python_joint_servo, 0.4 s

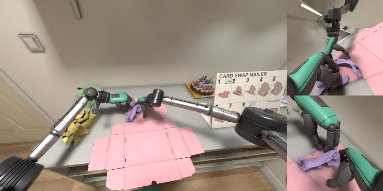R joints 70 38 -79 102 39 -60 57, 541 -43 17, -1 8 -100, 96 26 1, 74, tips 14 1 124, 21 90 125, 4 90 124, -13 91 122, -28 93 108. L joints 44 26 -33 81 91 -65 -62, 543 32 47, 7 -41 -91, -15 90 -42, 6, tips 15 -37 125, 21 -57 126, 4 -57 125, -13 -57 122, -27 -60 109. Torso joints 230. Base. Head -6 33. Camera 147 -8 489, 75 -9 -66, -10 -99 1
right.servo_j([1.216, 0.660, -1.385, 1.774, 0.682, -1.051, 0.989])
right.gripper.move(0.074)
right.move_thumb(0.014, 0.001, 0.124)
right.move_index(0.021, 0.090, 0.125)
right.move_middle(0.004, 0.090, 0.124)
right.move_ring(-0.013, 0.091, 0.122)
right.move_little(-0.028, 0.093, 0.108)
left.servo_j([0.764, 0.449, -0.583, 1.422, 1.588, -1.143, -1.084])
left.gripper.move(0.006)
left.move_thumb(0.015, -0.037, 0.125)
left.move_index(0.021, -0.057, 0.126)
left.move_middle(0.004, -0.057, 0.125)
left.move_ring(-0.013, -0.057, 0.122)
left.move_little(-0.027, -0.060, 0.109)
torso.move(0.230)
base.move(0.000, 0.000, 0.000)
head.move(-0.102, 0.579)

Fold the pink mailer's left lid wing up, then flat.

right.servo_j([1.191, 0.661, -1.399, 1.757, 0.659, -1.019, 0.996])
right.gripper.move(0.058)
right.move_thumb(0.015, 0.005, 0.125)
right.move_index(0.021, 0.087, 0.125)
right.move_middle(0.004, 0.090, 0.125)
right.move_ring(-0.013, 0.083, 0.122)
right.move_little(-0.027, 0.085, 0.109)
left.servo_j([0.821, 0.440, -0.681, 1.447, 1.434, -1.143, -0.926])
left.gripper.move(0.007)
left.move_index(0.021, -0.060, 0.127)
left.move_middle(0.004, -0.058, 0.126)
left.move_ring(-0.013, -0.058, 0.122)
torso.move(0.229)
head.move(-0.099, 0.579)
